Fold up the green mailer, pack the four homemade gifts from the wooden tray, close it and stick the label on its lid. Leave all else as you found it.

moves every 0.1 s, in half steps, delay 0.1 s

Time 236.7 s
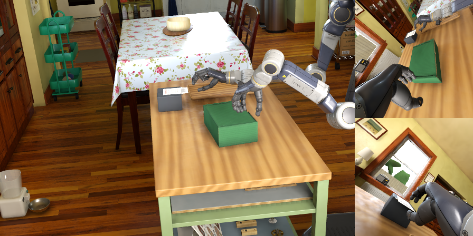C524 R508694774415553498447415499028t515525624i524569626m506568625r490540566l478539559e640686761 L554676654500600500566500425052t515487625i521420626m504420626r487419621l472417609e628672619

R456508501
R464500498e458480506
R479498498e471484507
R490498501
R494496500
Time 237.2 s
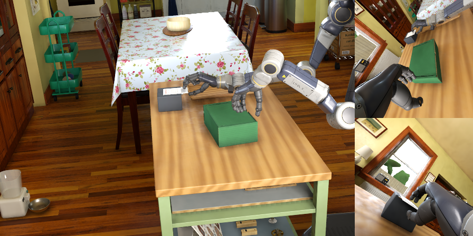C524 R498698773415553498447415499028t515525624i524569626m506568625r490540566l478539559e629682761 L553677654500600500566500425052t515487625i521420626m504420626r487419621l472417609e628672619

hold
hold
hold
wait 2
R505496503
hold
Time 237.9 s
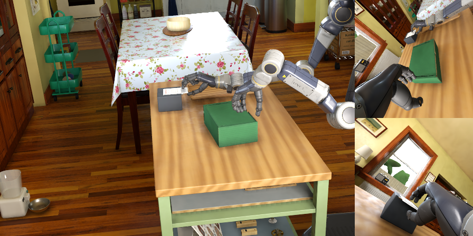C524 R496698773415553498447415499028t515525624i524569626m506568625r490540566l478539559e628681761 L554677654500600500566500425052t515487625i521420626m504420626r487419621l472417609e628672619

hold
Ri500498500
Rt500504501i500494500m500496501
hold
Rt500505500i500494500m500495500
Rt500506500i500494500m500494500
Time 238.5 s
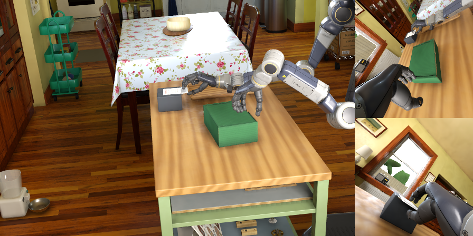C524 R497697774415553498447415499022t515528625i524564626m506565626r490540566l478539559e628681761 L554677654500600500566500425052t515487625i521420626m504420626r487419621l472417609e628672619

Rt500506500i500494500m500494500
Rt500505500i500494500m500494500
Rt500506500i500494500m500494500
Rt500506500i500493500m500494500
Rt500506499m500494499
